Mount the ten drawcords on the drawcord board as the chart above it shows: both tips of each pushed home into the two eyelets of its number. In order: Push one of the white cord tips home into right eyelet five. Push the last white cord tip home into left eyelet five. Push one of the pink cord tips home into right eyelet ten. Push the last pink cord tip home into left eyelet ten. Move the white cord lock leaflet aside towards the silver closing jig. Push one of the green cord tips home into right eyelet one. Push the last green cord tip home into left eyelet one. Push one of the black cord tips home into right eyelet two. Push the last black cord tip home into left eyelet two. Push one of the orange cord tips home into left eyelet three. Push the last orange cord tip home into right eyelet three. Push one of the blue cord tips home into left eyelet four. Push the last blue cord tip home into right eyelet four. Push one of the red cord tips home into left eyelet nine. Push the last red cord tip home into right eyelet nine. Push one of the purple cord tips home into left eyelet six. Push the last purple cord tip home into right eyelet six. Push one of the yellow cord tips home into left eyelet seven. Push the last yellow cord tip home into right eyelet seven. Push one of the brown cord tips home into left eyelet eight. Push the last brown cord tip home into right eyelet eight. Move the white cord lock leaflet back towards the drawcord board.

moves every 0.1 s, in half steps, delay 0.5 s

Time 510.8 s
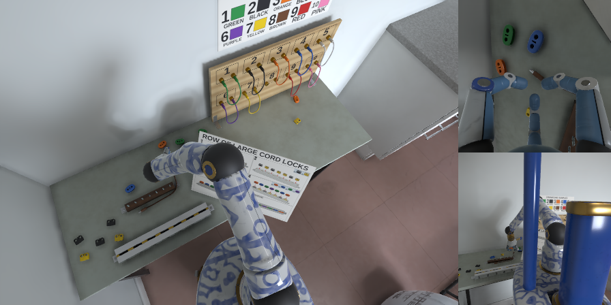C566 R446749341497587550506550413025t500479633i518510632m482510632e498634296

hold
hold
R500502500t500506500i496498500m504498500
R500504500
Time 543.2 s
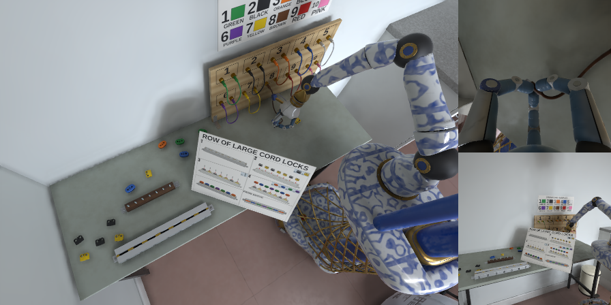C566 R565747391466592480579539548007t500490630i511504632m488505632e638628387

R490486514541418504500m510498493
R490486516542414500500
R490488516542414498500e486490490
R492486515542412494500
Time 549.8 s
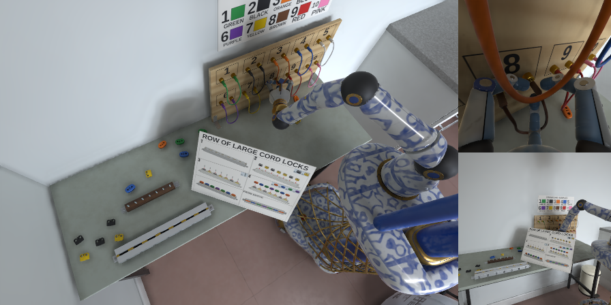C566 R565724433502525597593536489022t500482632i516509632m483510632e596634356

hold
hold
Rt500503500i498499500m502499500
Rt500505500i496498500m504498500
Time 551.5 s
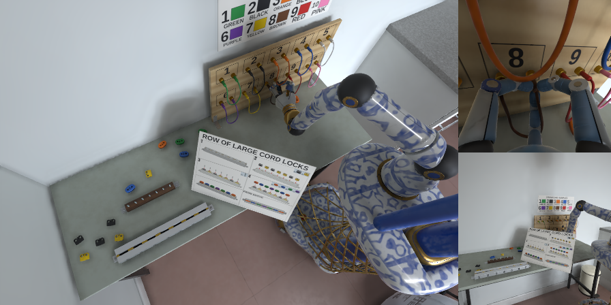C566 R565724432481514597591539513008t500489633i510506633m490506632e595637356

R505502503500500500500
R503502506500496500500
R503502508500494502500
R502502512500496502500
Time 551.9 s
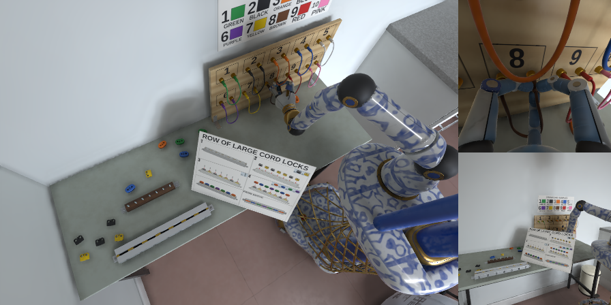C566 R565724432480514597591539513007t500489633i510506632m490505632e595637356

R498502516502496500500
R497502521
R495502523500500500500e506506513
R494502525
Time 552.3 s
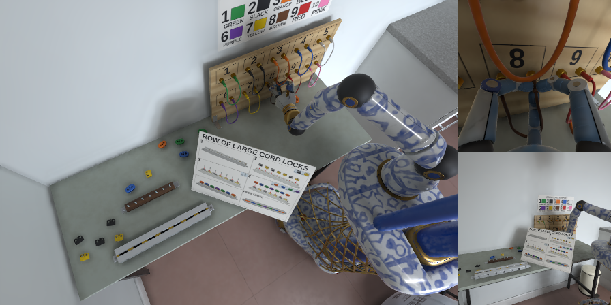C566 R565724432478513597591539515006t500489633i510506632m490505632e595637357

R495504521
hold
R497504519
hold
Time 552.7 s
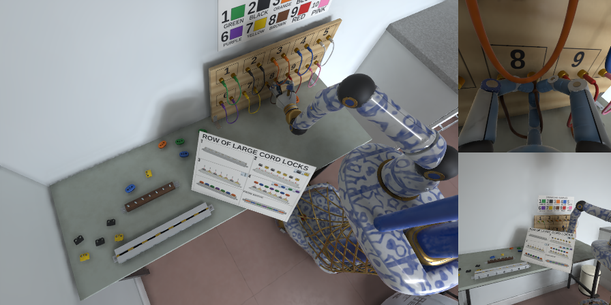C566 R565724433476512596590540518006t500489632i510506632m490505631e595638358

hold
Rt500508496i490494494m510495494
R498504516t500500501i499500500m501500500
R500504514t500499500i500500501m499500500
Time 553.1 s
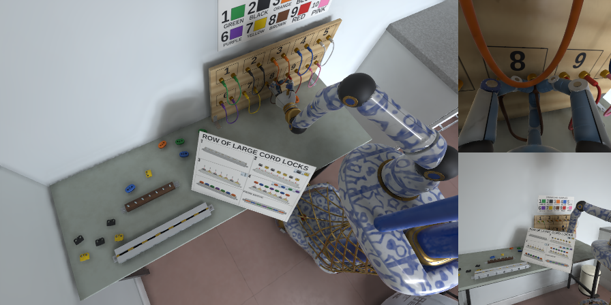C566 R564724434476512596590540518006t500489631i510507631m490505631e596638358

R501504510t500498500i501500500m499500500
R504502501t500497500i501500500m498501500
R505502493t500497500i502501499
R506502489t500491501i507505500m493505501
R508500485t500488501i510506500m490506501
R513498478t500490501m491506501
R518498469t500495500m494504501
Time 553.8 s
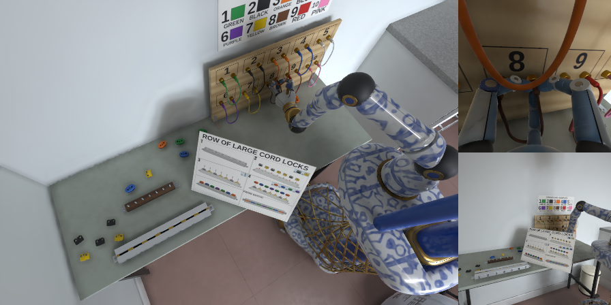C566 R564724435476512596590540518010t500487632i512507632m489505631e596638358

R525498464
R535496461
R547494461
R553490464
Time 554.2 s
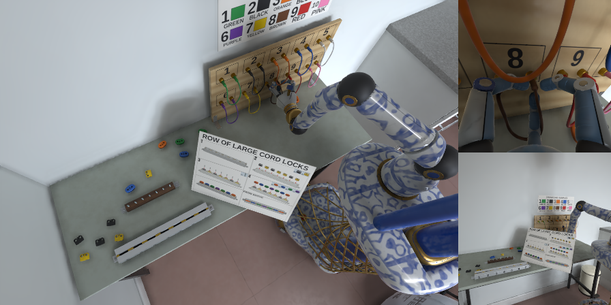C566 R566724432476512596590540517028t500477633i519511632m482510632e595637357

R545490473e506486499
R530492483e507492503
R515496492
hold
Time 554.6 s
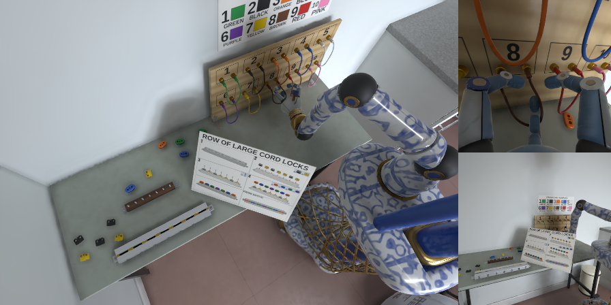C566 R572724424476512596590540518035t500474632i522513632m478513632e595635355

hold
hold
hold
hold
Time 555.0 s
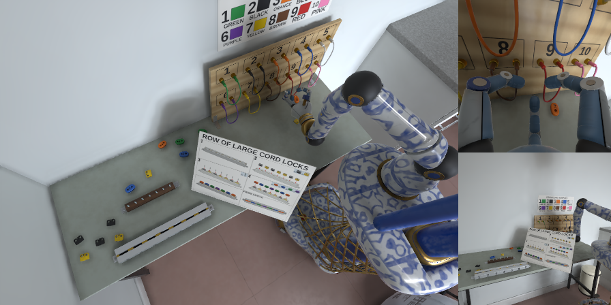C566 R581722419476512596590540517036t500474632i522513632m478513632e596632355

hold
hold
hold
hold
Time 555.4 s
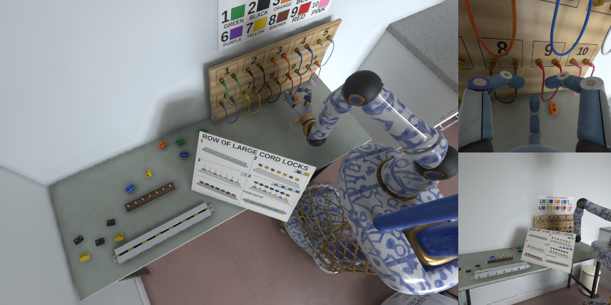C566 R581722419476512596590540517036t500474632i522513632m478513632e596633355

hold
hold
hold
hold
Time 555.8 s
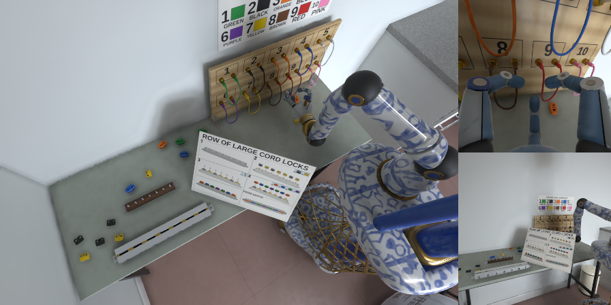C566 R581722419476512596590540517036t500474632i522513632m478513632e596633355

hold
hold
hold
hold
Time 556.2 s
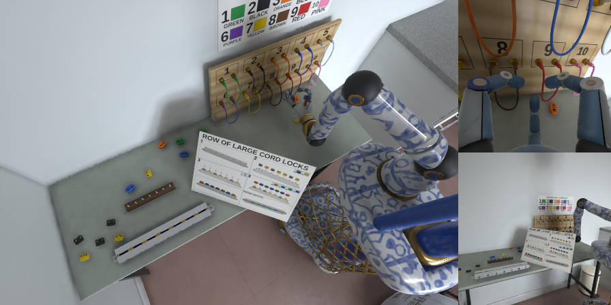C566 R581722419476512596590540517036t500474632i522513632m478513632e596633355

R496496499495500509500t500499500i501500500m499501500
R489488494489502520500
R480478489480506539500
R471468484470510557500
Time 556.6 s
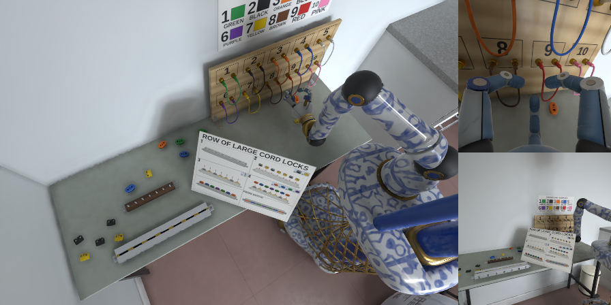C566 R581722419476512596590540517036t500474632i522513632m478513632e596633355

R461458480462514570500
R456452474457520579500
R454450474453524582500
R452452475453528582500e559440501
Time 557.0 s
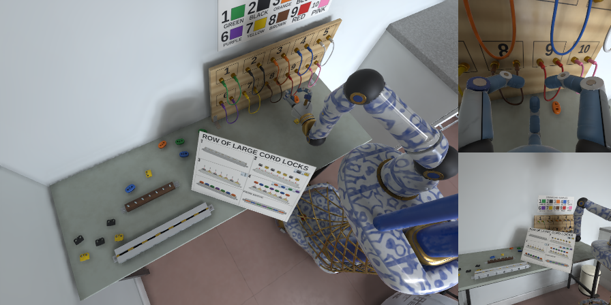C566 R579720418476515596586550514037t500473632i523513632m477513633e599628355

R452452475455532581500
R452452475455536579500
R452450475455538577500
R452450475454542575500
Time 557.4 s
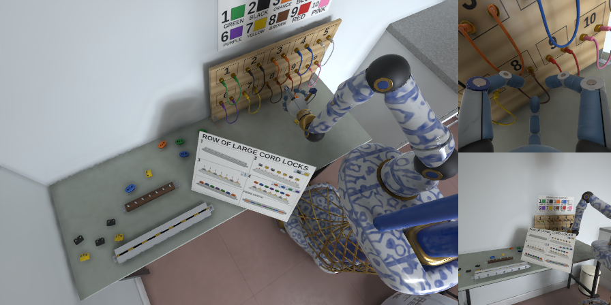C566 R571712413477529593548586485037t500473632i523513632m477514633e610613355

R452452477454546573500
R452454475454548571500
R452452475456554569500
R454452474455556565500
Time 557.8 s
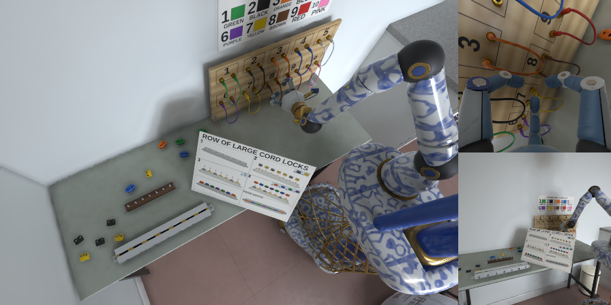C566 R560703407477546586486586451038t500473632i523513632m477514633e619604354

R454454472455560563500
R455456470454562561500e503502506
R462464459454566555500e499504508
R470476446449570552500
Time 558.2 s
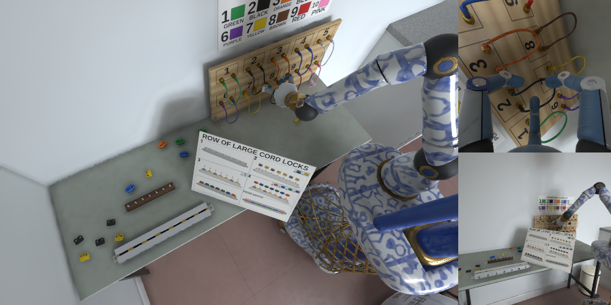C566 R550693401478561576430544444038t500473632i523513632m477514633e625599352

R479488428444572547500
R487496413441576539500
R492502406440580531500
R492506402439582525500
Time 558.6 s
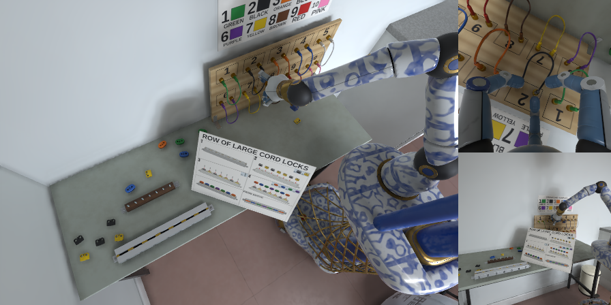C566 R540683395479574563403491479038t500473632i523513632m477514633e625599352

R494508402440586519500
R496508402441588511500e487512506
R494508402442588502500e483516509
R494510406443588496500e483516507
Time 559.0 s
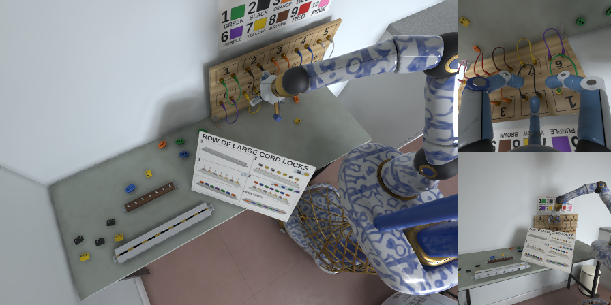C566 R536681378482590540416465542038t500473632i523513632m477514633e624599351

R495508414450580489500e482516505
R497508424458568486500
R498506446468550489500
R501506467480530491500
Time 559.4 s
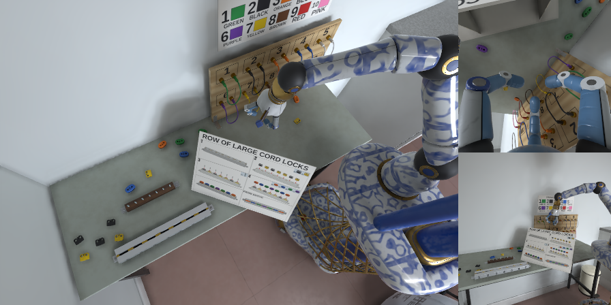C566 R535683356487599509465487593038t500473632i523513632m477514633e621601351

R502504486491514495500
R501502496496504499500
hold
hold
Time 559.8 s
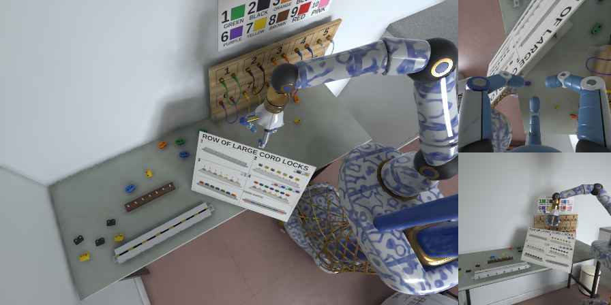C566 R533684338491598481520520596038t500473632i523513632m477514633e618604352

hold
hold
R498508498
R492518497
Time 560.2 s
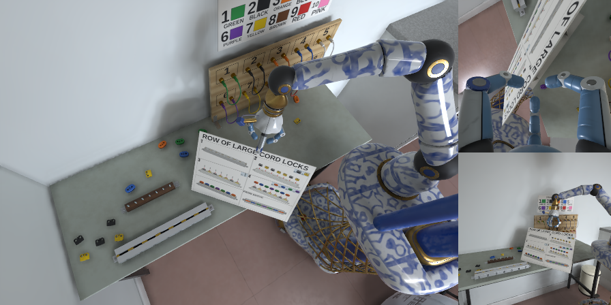C566 R533684334492597475530526592038t500473632i523513632m477514633e618604352

R487530492
R484540490
R488544488
R492542489
R497534492
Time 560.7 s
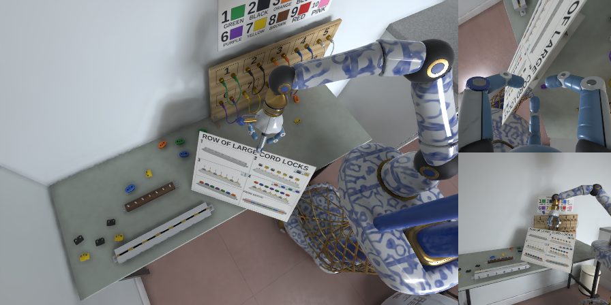C566 R533685334492597475529526592038t500473632i523513632m477514633e617605352

R499522494
hold
R500502500
hold
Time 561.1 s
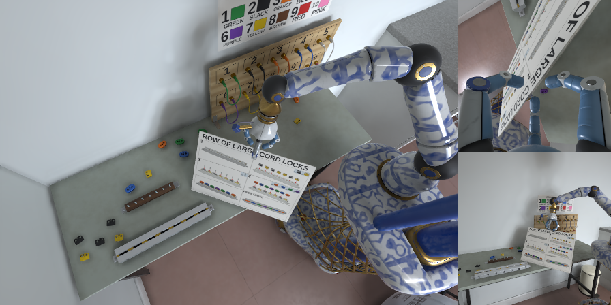C566 R530694332493597475529526592038t500473632i523513632m477514633e612609352

R500500500t500506500i496498500m504497500
hold
Rm504497500
Rt500503500i496498500m504497500
